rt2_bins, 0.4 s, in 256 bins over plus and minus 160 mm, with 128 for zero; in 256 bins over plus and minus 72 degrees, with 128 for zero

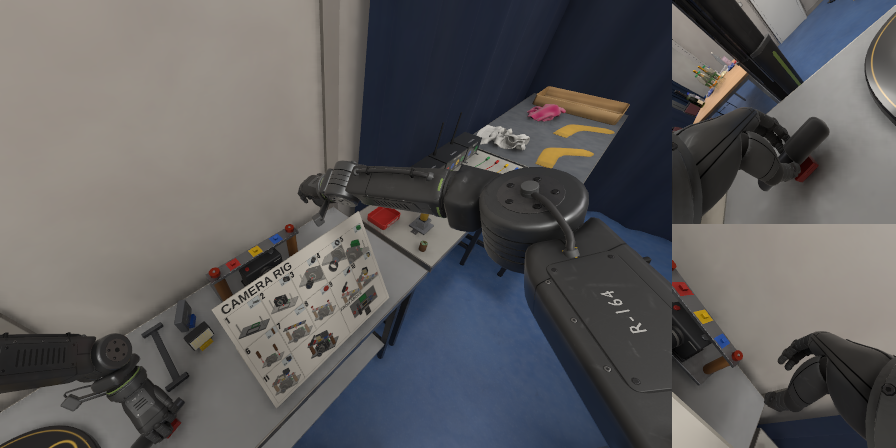R 661 124 1104, 36 0 -93, 55 81 21, 40, tips 13 13 105, 20 66 105, 5 66 106, -8 34 56, -18 33 50. L 210 394 845, 0 0 -100, 57 82 0, 21, tips 13 -21 104, 20 -58 105, 5 -51 104, -8 -34 55, -18 -33 49. Base. Camera 136 12 1553, 71 8 -70, 11 -99 0

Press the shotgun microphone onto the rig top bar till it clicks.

0 128 128 128 128 128 128 127 128 128 128 128 128 128 128 128 128 128 128 128 128 128 128 128 128 128 128 128 128 240 128 126 128 128 131 127 128 130 128 128 128 127 129 128 127 128 128 128
